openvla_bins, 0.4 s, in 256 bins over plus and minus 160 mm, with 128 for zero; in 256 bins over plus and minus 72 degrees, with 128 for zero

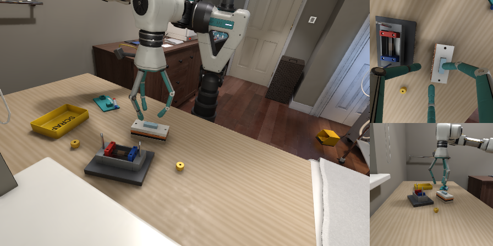R -113 -32 588, -13 82 55, 51 -42 75, 53, tips 0 -32 200, 29 17 199, -29 17 199. Base. Camera 1214, 14 -82 -55

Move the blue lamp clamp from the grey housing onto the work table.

120 155 80 119 184 165 45 128 134 128 123 125 128 133 125 128 128 128 128
